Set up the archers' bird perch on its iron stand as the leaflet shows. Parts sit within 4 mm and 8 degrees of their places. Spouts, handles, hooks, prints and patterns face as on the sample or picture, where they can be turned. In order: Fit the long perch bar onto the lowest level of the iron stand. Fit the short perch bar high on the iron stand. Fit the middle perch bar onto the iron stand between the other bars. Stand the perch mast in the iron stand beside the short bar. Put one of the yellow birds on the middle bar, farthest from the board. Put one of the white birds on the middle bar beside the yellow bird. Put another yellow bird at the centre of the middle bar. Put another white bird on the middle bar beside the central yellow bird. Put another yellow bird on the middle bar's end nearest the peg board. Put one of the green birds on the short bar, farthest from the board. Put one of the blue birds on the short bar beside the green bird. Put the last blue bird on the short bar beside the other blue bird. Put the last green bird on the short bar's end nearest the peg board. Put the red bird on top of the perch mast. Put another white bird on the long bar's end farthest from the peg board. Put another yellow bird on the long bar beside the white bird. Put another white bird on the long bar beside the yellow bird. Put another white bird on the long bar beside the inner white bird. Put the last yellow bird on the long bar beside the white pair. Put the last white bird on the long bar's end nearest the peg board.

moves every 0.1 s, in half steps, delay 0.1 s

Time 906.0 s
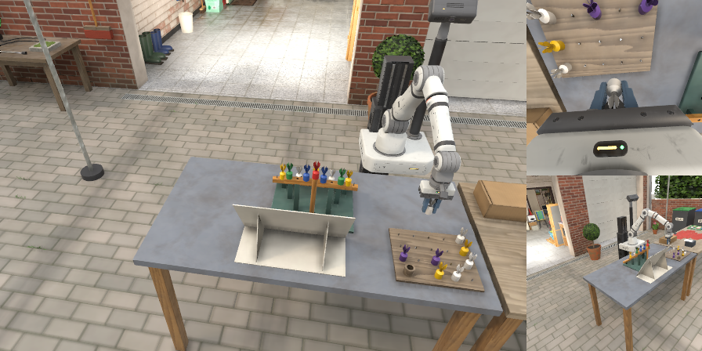C539 R651746501500600500401500516025e657649586

R402454553
R398464555
R396470555
R396478557
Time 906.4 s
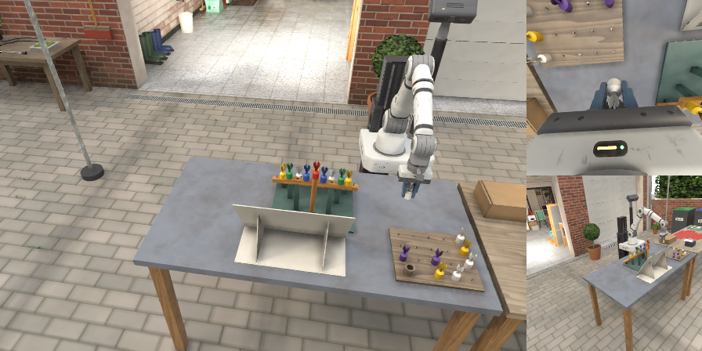C539 R631738512500600501401500516025e651644596

R396482557
R394486557
R394486557
R392488558
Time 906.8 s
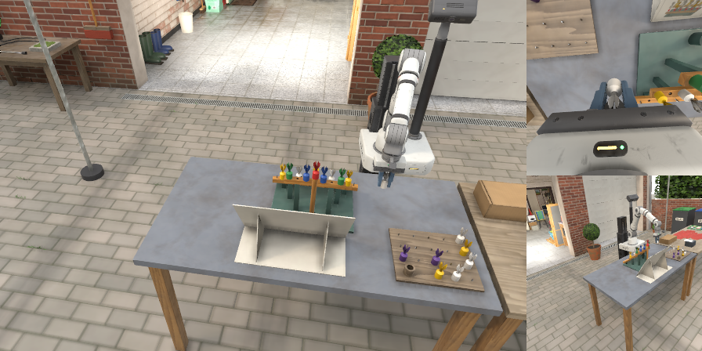C539 R607735525501600500401501516025e644641603

R394488557
R394488557
R394488555
R392488558
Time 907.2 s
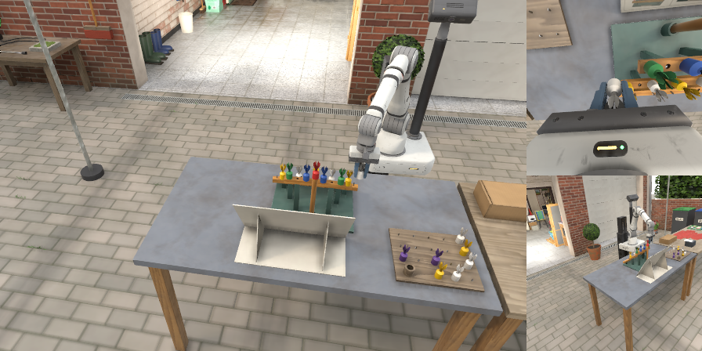C539 R586732536501600500401501516025e638641607

R392488558
R392486558502502500500
R394486555
R394488557
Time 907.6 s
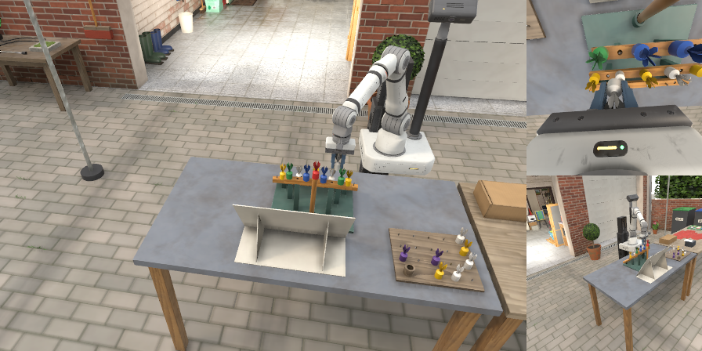C539 R565730548501600501401501517025e629643610

R394490557500500502500
R392490558
R392494558
R392500558
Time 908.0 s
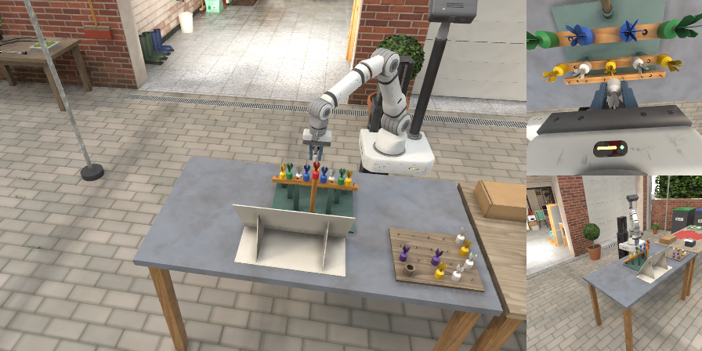C539 R546728559501600501401501516025e619647611

R394506557
R396518555
R398530555
R406550551
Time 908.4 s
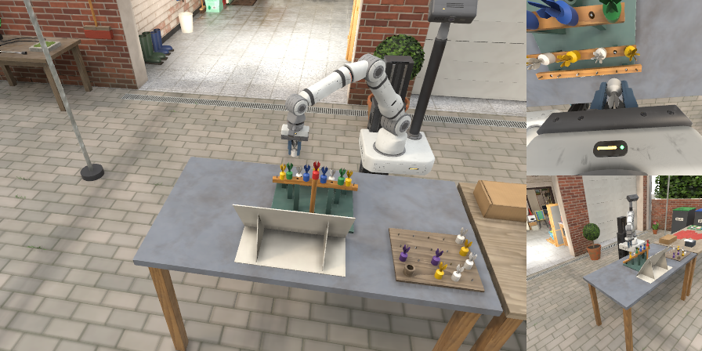C539 R523732572501600501401501516025e606654612

R419570545
R445592530
R468604515
R488596506
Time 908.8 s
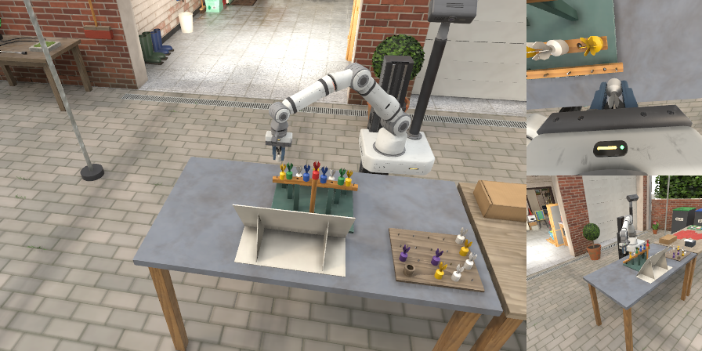C539 R513748577501600501401501516025e595663612

R496576502
R500548500
R502526500
hold
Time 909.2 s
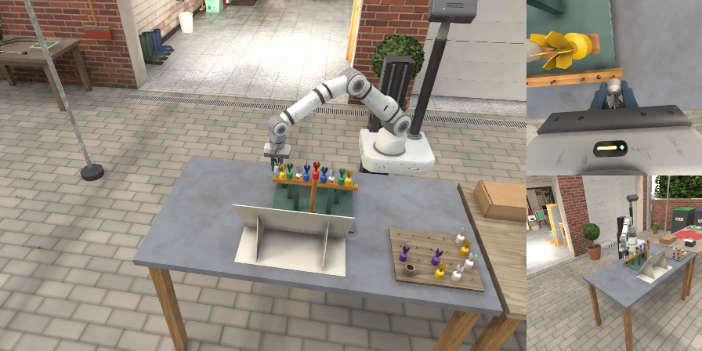C539 R512760577501600501401500516025e592666611

hold
R500500500
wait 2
R500514498
R500528498
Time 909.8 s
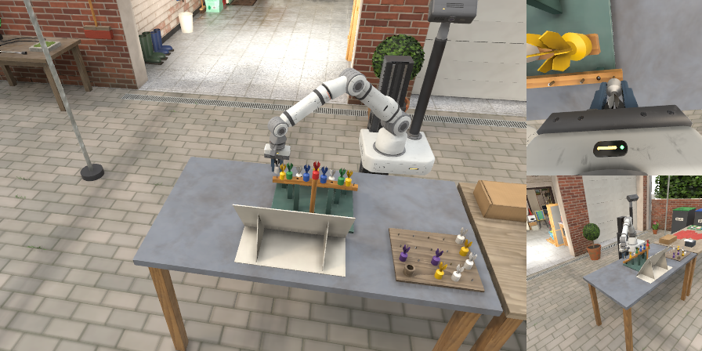C539 R512760577500600501401500516025e592667611

R502536498
R500532500
R500526500
R500520500
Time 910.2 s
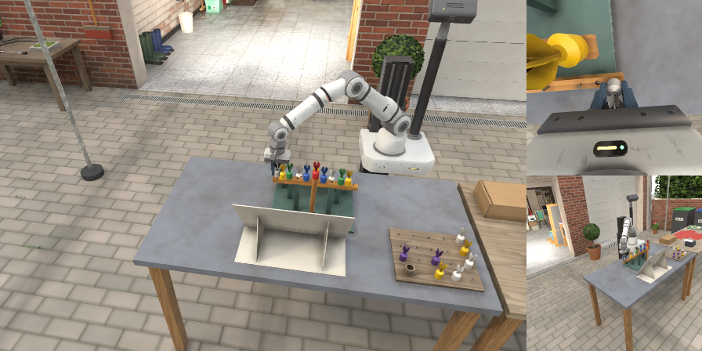C539 R513767577501600501401500516025e590669610

R500512500
hold
hold
hold
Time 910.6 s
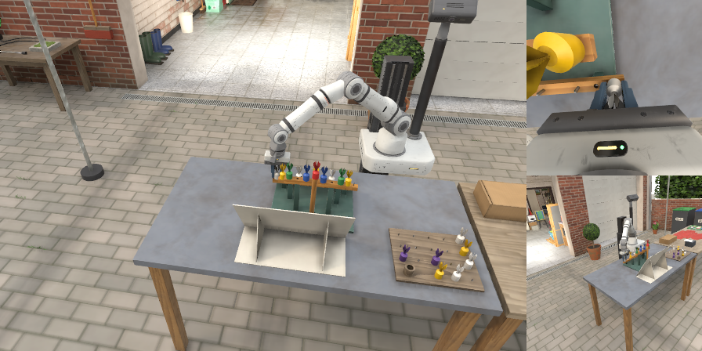C539 R513769577501600501401500516025e590670610

hold
R500502500500500500517
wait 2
R500500500
hold
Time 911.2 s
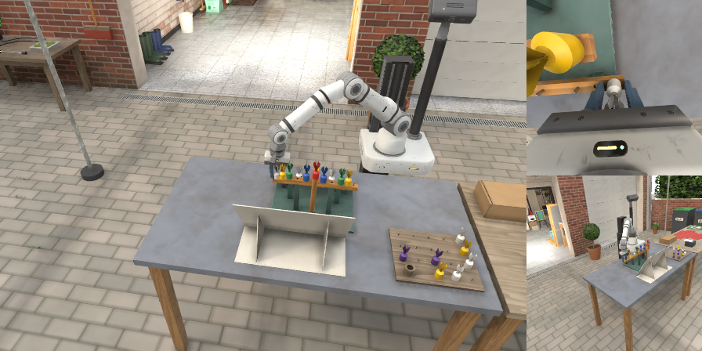C539 R513769577501600501401500516042e590670610

hold
hold
R500496500
R500484500
R498462498
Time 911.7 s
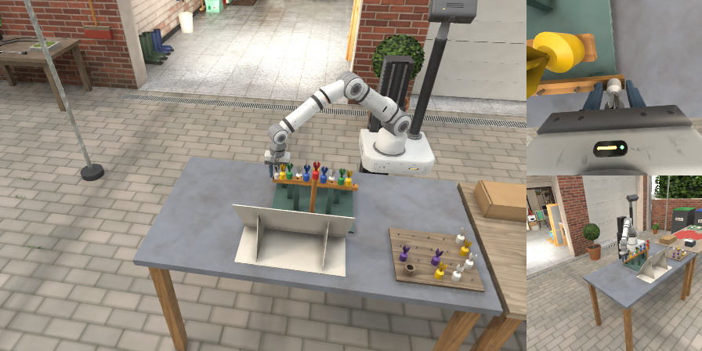C539 R513768577501600501401500516042e590669610

R500432498
R502402498
R514388494
R532388485
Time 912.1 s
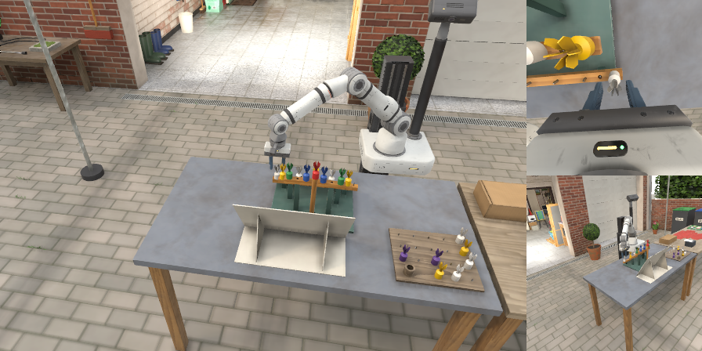C539 R513751576500600501401500516042e595664612

R557406472
R579424461496500500500
R595446455494500500500
R602460451494500500500
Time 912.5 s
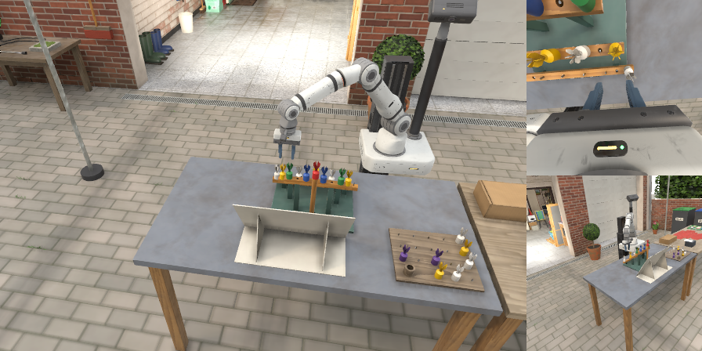C539 R527735569500600498401500516042e607653613

R606474449496500500500
R608484446494500500500
R610492446494500500500
R610496446494500498500
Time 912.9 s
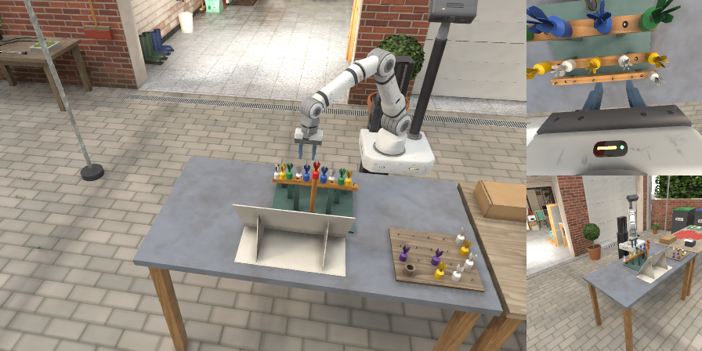C539 R549731558499600495401500517042e622644613

R610500446494500498500
R608504446494500500500
R608504444494498500500
R608506440494498500500
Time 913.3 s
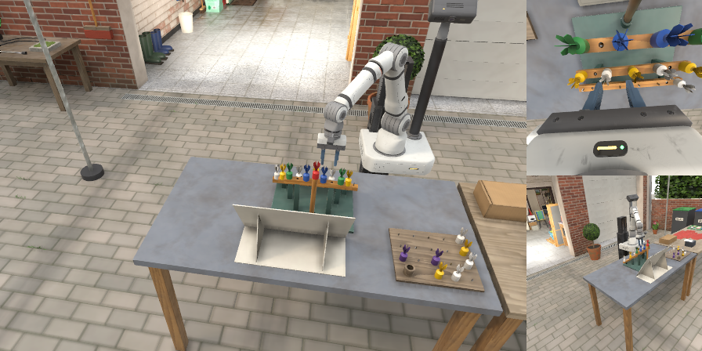C539 R570731547498600491401500516042e634640614

R604508439494500500500
R604508437494500500500
R602508435494500498500
R600508431494500498500
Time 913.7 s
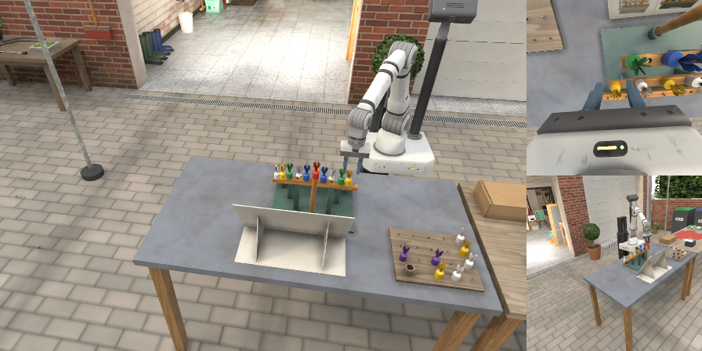C539 R591733534498599488401500516042e641638613

R598512429494500500500
R596512425494500500500
R592512421492500500500
R589512417
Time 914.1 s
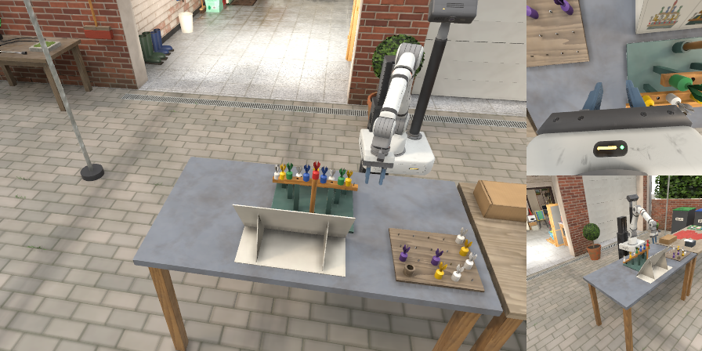C539 R610735519497599484401500516042e646639607

R585514415494498500500
R583516411494498500500
R579516409492500500500
R575518406492500500500
